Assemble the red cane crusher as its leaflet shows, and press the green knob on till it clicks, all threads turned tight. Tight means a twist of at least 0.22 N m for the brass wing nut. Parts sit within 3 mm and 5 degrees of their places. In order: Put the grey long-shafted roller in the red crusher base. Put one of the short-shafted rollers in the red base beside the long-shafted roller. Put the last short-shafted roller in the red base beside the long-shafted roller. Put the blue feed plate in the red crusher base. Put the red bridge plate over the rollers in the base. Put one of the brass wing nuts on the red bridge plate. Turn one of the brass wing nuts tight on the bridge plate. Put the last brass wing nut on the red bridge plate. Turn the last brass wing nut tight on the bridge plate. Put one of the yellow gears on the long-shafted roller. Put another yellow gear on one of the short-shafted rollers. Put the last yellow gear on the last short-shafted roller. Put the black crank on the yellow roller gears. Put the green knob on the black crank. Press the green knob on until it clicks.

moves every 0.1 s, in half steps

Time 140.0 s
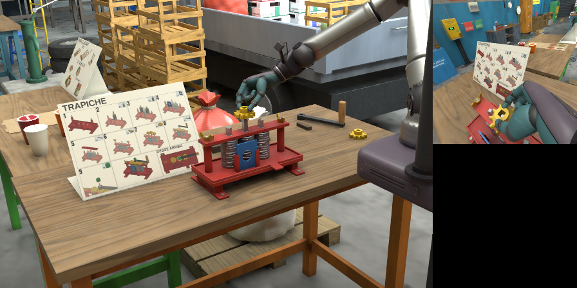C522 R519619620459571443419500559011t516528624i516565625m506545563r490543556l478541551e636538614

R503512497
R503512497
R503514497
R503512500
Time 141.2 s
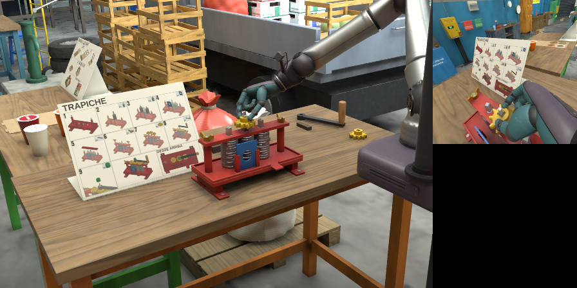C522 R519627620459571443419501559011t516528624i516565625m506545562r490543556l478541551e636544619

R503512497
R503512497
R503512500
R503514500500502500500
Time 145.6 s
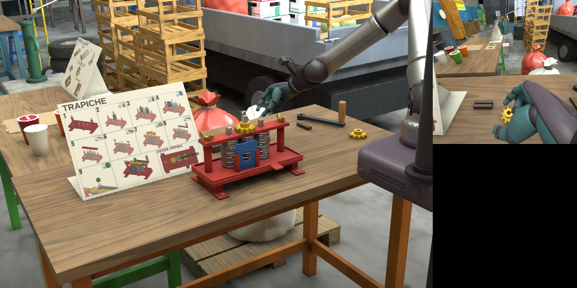C522 R535638663438576482473500596026t515518624i515576625m506544574r490540566l478539559e641546620

R517596578503548494500e474578556
R507600562503546494500e465584556
R499592542501540496500e462578547
R493574524501530496500e463566536
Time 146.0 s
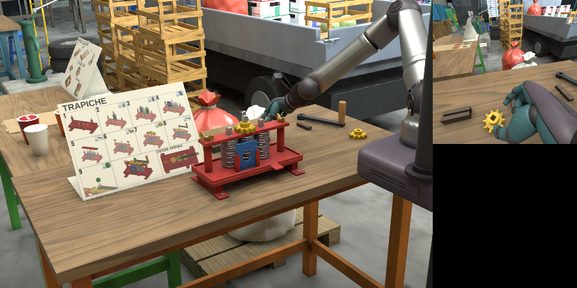C522 R537653676437578499498500600026t515518624i515576625m506544574r490540566l478539559e637558629

R494546508500520497500
hold
hold
R501500499
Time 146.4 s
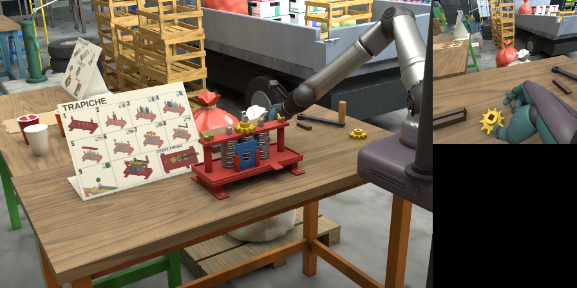C522 R536660677439579504507500600026t515518624i515576625m506544574r490540566l478539559e633563632

hold
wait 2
R489512500
R479526501500498500500
R469538502
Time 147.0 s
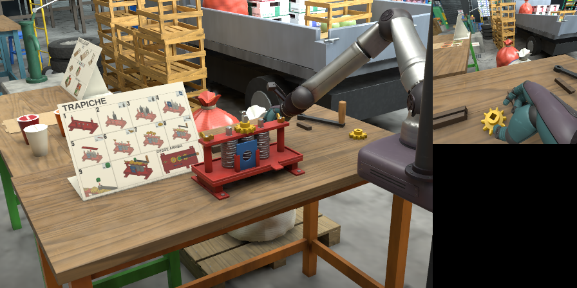C522 R534661677439579504506500600026t515518624i515576625m506544574r490540566l478539559e632565632

R469540502
R470536501
R476530501
R483520500
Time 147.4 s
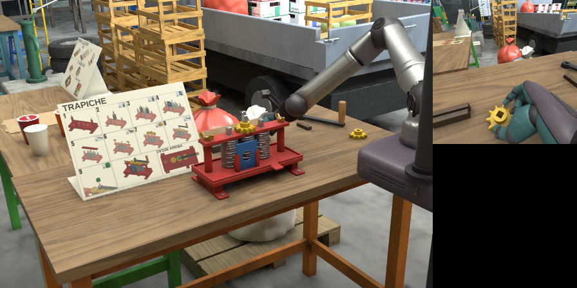C522 R529668678439579504506500600026t515518624i515576625m506544574r490540566l478539559e627571635

R493510498
hold
Rt500505500i500496500
hold
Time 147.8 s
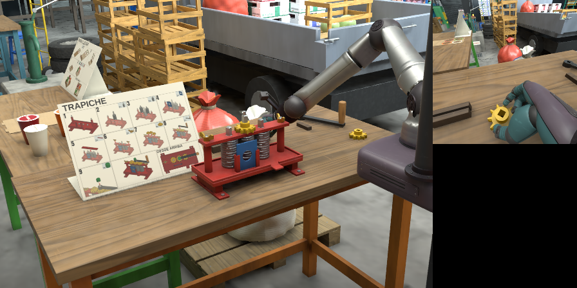C522 R528669678439579504506500600025t515519624i515575625m506544574r490540566l478539559e626573635

Rt500505500i500496500
Rt500504500i500496500
Rt500504500i500496500
Rt500504500i500496500
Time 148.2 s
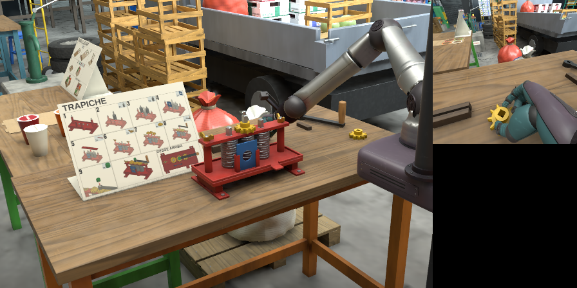C522 R528669678439579504506500600015t515526624i515569625m506544574r490540566l478539559e626573635

Rt500504500i500496500
Rt499500500i500499500
Rt501514496i502486496m500500499r500500499l501500499
Rt503529489i504472489m500500497r500500497l501500497
Rt504538482i506463482
Rm500500497r500500497l501500497
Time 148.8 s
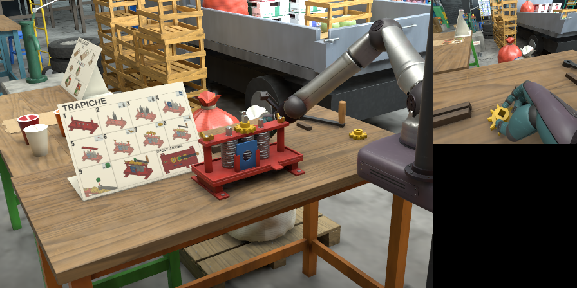C522 R528669678439579504506500600011t515529624i515567625m506544571r490540564l479539557e626573635

Rt505537483i507463482m500500497r500500497
Rm500500497l501500498
Rm500500497r500500497l500500498
hold
Rm500500497r500501497l500500498
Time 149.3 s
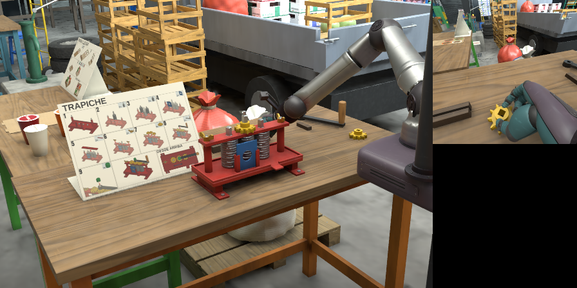C522 R528669678439579504506500600011t515529624i516567625m507544567r490540560l479539554e626573635

R500486497501498501500
R500464497501496501500m500500497r500501498l500501498
R490438490500488500500
R476414476500478500500
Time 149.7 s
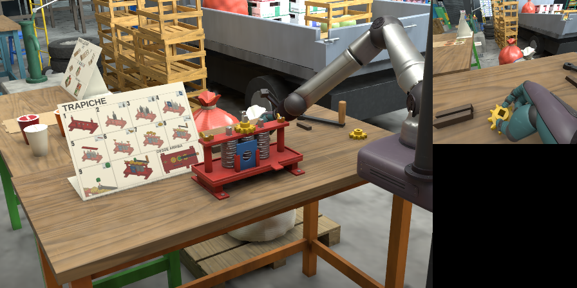C522 R528665678438579502504500600011t514529624i516567625m507544564r490541557l479540552e627569634

R458400457500466500500m500501499r499501499l500501499e489418463
R444394443500458500500
R436394431500454500500
R433396423500454500500
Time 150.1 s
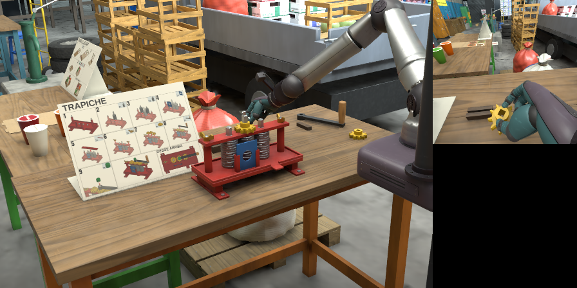C522 R520649669439579490483500599011t514529624i516567625m507545563r490542556l478541551e624555627

R436398414500454500500
R441400407500454500500
R448404400500454500500
R456408395500454500500
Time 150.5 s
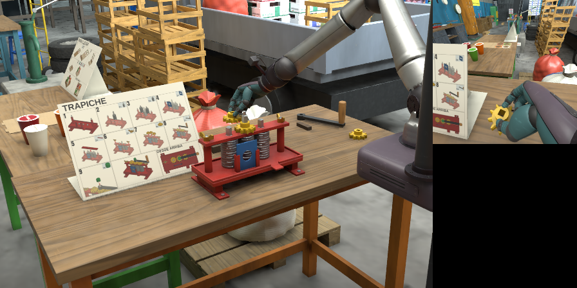C522 R509634654444579475458500591011t514529624i516567625m507545563r490542556l478541551e614540613

R468414389500454500500
R478420382500454500500
R489430377500454500500
R499442370500454500500t507537483r500501499l500501500
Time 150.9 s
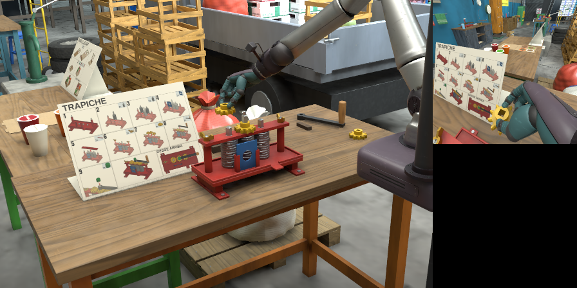C522 R504621635453579461437500577011t514529624i516567625m507545563r490542556l478541551e611530600

R508462373499456501500
R513490384499460501500
R514516411499466501500
R512538441500472500500
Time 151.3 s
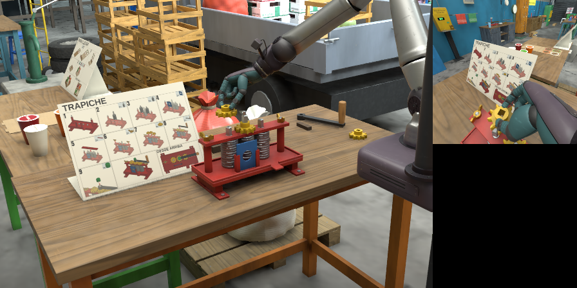C522 R506617616463579451421500561011t516529624i516567625m507545563r490543556l478542551e615527597

R508540468500478500500
R506528486
hold
hold
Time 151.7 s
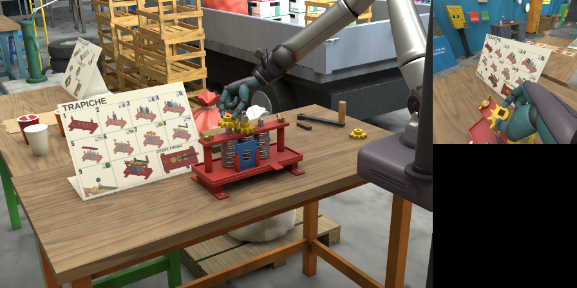C522 R507623612468579448415500553011t516529624i516567625m507545563r490543556l478542551e615530602

hold
hold
Re494500494
R501500501500498500500
R503502503500496500500
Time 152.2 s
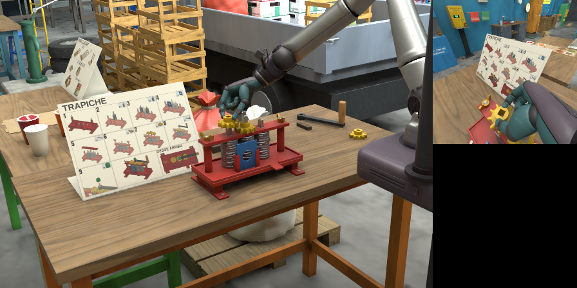C522 R507623612468579448415500553011t516529624i516567625m507545563r490543556l478542551e614530602

R503506503
R504508501
R503510500
R503510500
